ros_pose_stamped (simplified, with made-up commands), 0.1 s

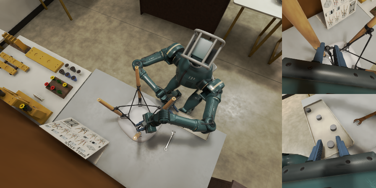R 318 155 774, -12 83 -55, 99 15 0, 38. L 645 129 1049, 64 -31 -71, -44 -90 0, 25. Base. Camera 702 325 2003, -19 -36 -91, -81 59 -6
right_pose: {position: {x: 0.3182, y: 0.1550, z: 0.7744}, orientation: {x: -0.573, y: -0.667, z: -0.312, w: 0.360}}
right_gripper: {position: 0.0376}
left_pose: {position: {x: 0.6446, y: 0.1286, z: 1.0485}, orientation: {x: 0.900, y: -0.207, z: 0.374, w: 0.085}}
left_gripper: {position: 0.0248}
base: {forward: 0.0000, left: 0.0000, turn_left: 0.000}

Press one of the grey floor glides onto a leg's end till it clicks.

right_pose: {position: {x: 0.3163, y: 0.1626, z: 0.7546}, orientation: {x: -0.573, y: -0.667, z: -0.312, w: 0.360}}
left_pose: {position: {x: 0.6447, y: 0.1287, z: 1.0484}, orientation: {x: 0.900, y: -0.207, z: 0.374, w: 0.085}}
